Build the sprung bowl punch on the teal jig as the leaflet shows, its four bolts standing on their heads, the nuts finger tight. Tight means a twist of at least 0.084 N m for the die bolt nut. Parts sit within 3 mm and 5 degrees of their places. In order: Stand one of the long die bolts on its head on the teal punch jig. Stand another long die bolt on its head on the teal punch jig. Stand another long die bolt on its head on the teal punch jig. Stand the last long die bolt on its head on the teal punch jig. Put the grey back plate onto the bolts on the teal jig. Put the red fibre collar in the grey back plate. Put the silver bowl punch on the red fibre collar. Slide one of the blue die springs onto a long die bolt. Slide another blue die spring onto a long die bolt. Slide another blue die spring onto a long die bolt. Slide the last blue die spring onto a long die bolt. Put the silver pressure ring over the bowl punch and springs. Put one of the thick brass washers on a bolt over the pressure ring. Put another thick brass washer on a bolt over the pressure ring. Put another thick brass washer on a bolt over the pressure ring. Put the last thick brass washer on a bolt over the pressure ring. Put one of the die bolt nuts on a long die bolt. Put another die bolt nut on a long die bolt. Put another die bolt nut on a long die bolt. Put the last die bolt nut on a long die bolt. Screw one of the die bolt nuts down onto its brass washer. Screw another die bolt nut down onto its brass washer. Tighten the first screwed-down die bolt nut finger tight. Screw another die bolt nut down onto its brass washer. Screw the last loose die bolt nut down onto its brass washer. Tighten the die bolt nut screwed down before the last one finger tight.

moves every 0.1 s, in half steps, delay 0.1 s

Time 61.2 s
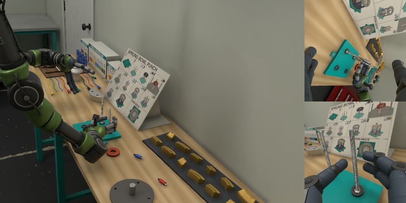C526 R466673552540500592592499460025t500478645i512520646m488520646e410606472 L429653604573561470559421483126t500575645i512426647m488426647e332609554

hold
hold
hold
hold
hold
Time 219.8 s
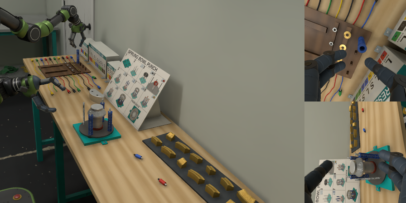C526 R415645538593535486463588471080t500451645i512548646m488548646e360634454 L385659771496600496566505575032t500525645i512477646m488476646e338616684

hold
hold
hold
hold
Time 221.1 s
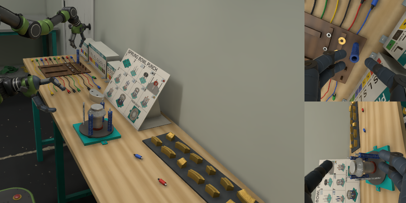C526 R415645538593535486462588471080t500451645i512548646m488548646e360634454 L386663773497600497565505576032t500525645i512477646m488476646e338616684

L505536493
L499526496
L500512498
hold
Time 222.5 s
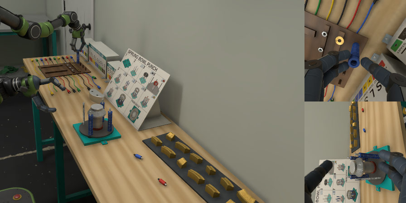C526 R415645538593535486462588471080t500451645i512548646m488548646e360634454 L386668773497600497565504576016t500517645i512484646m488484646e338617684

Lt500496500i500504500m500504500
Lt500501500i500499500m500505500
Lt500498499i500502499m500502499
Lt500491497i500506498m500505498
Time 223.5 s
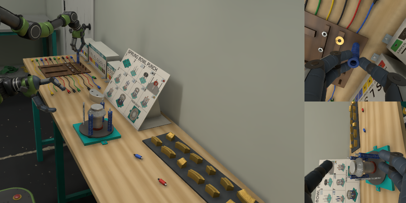C526 R415645538593535486462588471080t500451645i512548646m488548646e360634454 L386668773497600497565504576010t500514645i512487646m488487646e338617684

Li500509497m500509496
hold
L498492498t500489495
L498474498i500509496m500509496
L501450494i500510496
L509426472500504500500m500510496
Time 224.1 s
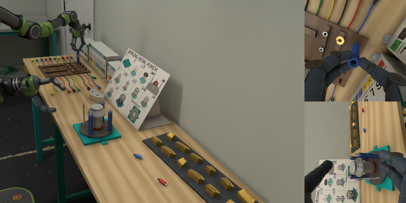C526 R415645538593535486462588471080t500451645i512548646m488548646e360634454 L386665773497600497565504576010t500513644i512487646m488487646e338617684

L521416444498512498500t500488495
L538420416498520498500i500511496m500511496
L552428402498524498500t500487495
L563440392498526500500
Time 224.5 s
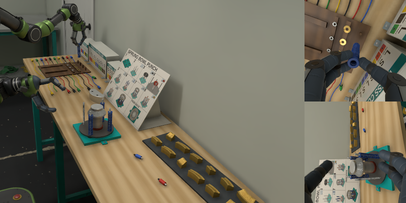C526 R415645538593535486462588471080t500451645i512548646m488548646e360634454 L392652762498600496572504569009t500513644i512487646m488487646e340621679

L568446389498526500500
L568450387498528500500
L568452387498528498500
L565454385498528498500
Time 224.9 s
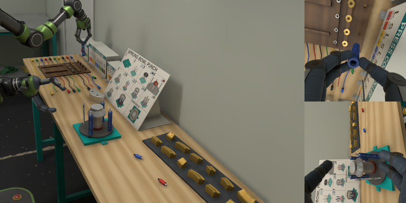C526 R415645538593535486462588471080t500451645i512548646m488548646e360634454 L403643743497600497582504557009t500513644i512487646m488487646e345625672

L563458384498528500500
L561460382498528500500
L559462382498528500500
L557462381496528499500
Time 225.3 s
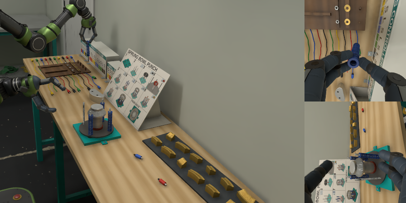C526 R415645538593535486462588471080t500451645i512548646m488548646e360634454 L414637723497600497590504543009t500513644i512487646m488487646e351628665

L552464377496528501500
L550466376498528500500
L550468376498528500500
L547470374498528498500
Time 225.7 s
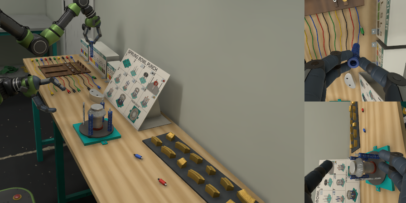C526 R415645537593535486462588471080t500451645i512548646m488548646e360634454 L423631702496600496596505527009t500513644i512487646m488487646e357629657

L545470373498528498500
L541472371498528500500
L539474372498528500500
L534476370498530500500
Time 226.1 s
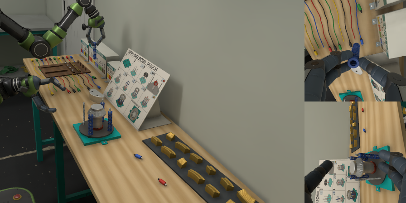C526 R415645537593535486462588471080t500451645i512548646m488548646e360634454 L431627680495600496599505511009t500513644i512487646m488487646e362629648

L532476369498530498500
L530478369500530498500
L526480368500530500500
L524482368500532500500
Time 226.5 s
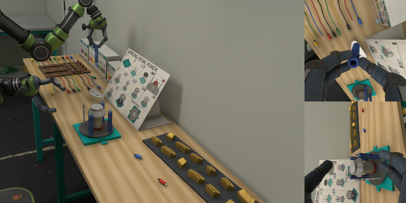C526 R415645537593535486462588471080t500451645i512548646m488548646e360634454 L437623658495600497600505493009t500513644i512487646m488487646e367629639

L520484367498532500500
L517486365498532500500
L515488363498532500500
L511490364500534498500
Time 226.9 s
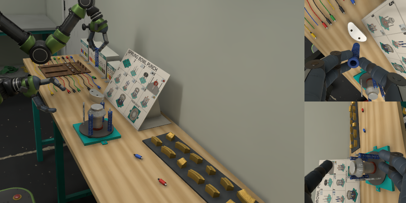C526 R415645537593535486462588471080t500451645i512548646m488548646e360634454 L440621635494600498596505474009t500513644i512487646m488487646e371629628

L507492365500534498500
L503494366500536498500
L499496364500536500500
L497498363500538500500
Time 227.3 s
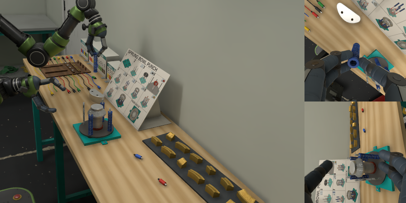C526 R415645537593535486462588471080t500451645i512548646m488548646e360634454 L442620611495600500589505455009t500513644i512487646m488487646e372629617

L493502363500538500500
L489506364500540498500
L483510367500540498500
L479516368500542498500
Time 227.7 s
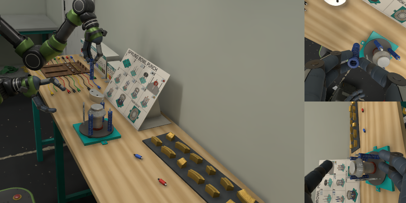C526 R415645537593535486462588471080t500451645i512548646m488548646e360634454 L440621588495600501576505435009t500513644i512487646m488487646e372629606

L478522370502544498500
L479530380502546498500
L482538396502544498500
L490544429500532500500t500488495i500512495
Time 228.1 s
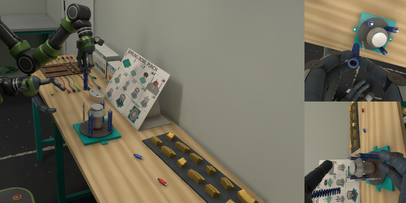C526 R415645537593535486462588471080t500451645i512548646m488548646e360635455 L437626567497600504557505418009t500513644i512487646m488487646e369629596

L495546460500520500500
L500532486
hold
L498502500
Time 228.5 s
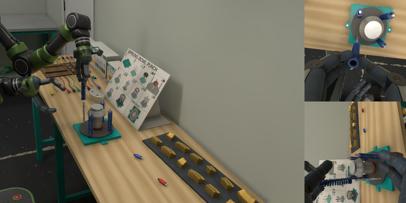C526 R415645537593535486462588471080t500451645i512548646m488548646e360635455 L437632562497600505549505413009t500513644i512487646m488487646e367631594

hold
hold
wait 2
L494498503
L495498505
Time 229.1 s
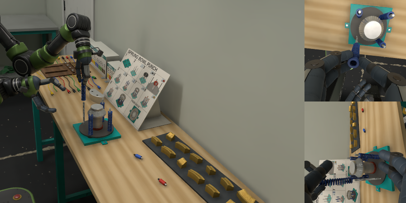C526 R415645537593535486462588471080t500451645i512548646m488548646e360635454 L437632562497600504549505413009t500513644i512487646m488487646e367631594

hold
hold
L496498501
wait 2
L496510501502500498500
L498520500504500497500
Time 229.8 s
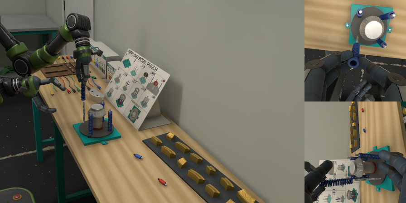C526 R415645537593535486462588471080t500451645i512548646m488548646e360635455 L437632562497600504549505413009t500513644i512487646m488487646e367632594

L498526498
L498522498
L496520501
L496516501
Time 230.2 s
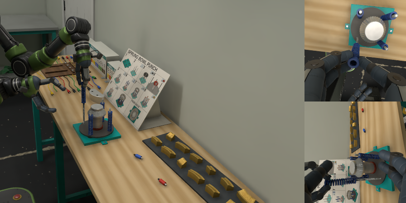C526 R415645537593535486462588471080t500451645i512548646m488548646e360635455 L437637562498600506549506413009t500513644i512487646m488487646e365634594

hold
L498504500
hold
hold
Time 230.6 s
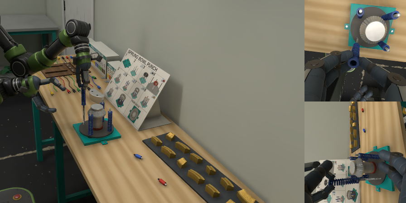C526 R415645537593535486462588471080t500451645i512548646m488548646e360635455 L437639562498600506549506413009t500513644i512487646m488487646e364634595

hold
L496510501500508498500
L496524501500518498500
L494544501500530500500
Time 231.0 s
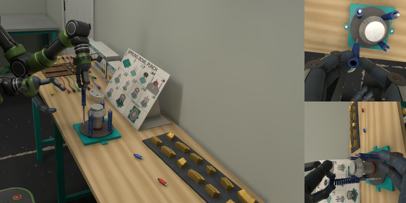C526 R415645537593535486462588471080t500451645i512548646m488548646e360635455 L437640562499600506546506411009t500513644i512487646m488487646e363635595

L496556501500540500500
L496566501500544500500
L496570501498540500500
L496574503498528500500
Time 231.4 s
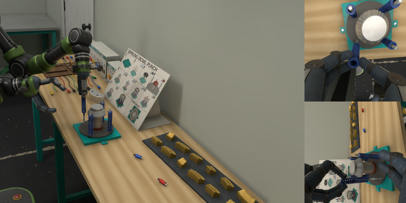C526 R415645537593535486462588471080t500451645i512548646m488548646e360635455 L437651562500600506524506403009t500513644i512487646m488487646e361637597

L496574503500516500500
L496564501
L496548501
L496526501
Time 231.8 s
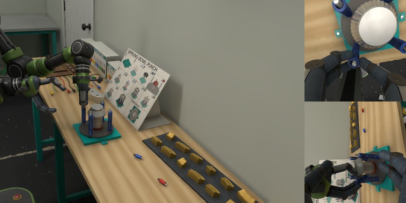C526 R415645537593535486462588471080t500451645i512548646m488548646e360635454 L437662562500600506517506402009t500513644i512487646m488487646e358640598

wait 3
Lt500494498i500506498m500506498
Lt500499500i500501500m500501500
Lt500501500i500498500m500498500
L498500500t500502500i500497500m500497500
